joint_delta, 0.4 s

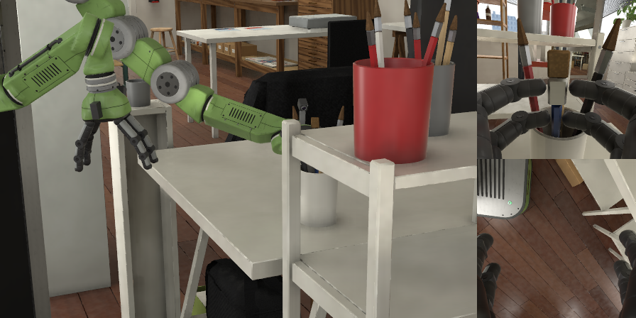R joints -9 -52 84 89 118 157 114, 362 -132 128, 7 10 -99, 98 17 8, 126, tips 18 -74 147, 18 74 147, -18 74 147, -18 -74 147. L joints 5 34 6 33 131 -78 1, 731 42 153, 56 -81 17, -83 -56 4, 20, tips 18 19 130, 18 -18 130, -18 -14 131, -18 14 131. Torso joints 633. Camera 1169 -1321 508, -40 88 -26, 91 41 -2

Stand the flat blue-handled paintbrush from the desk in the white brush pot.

L505480515518492500515511t500505501i500494501m500490500r500510500
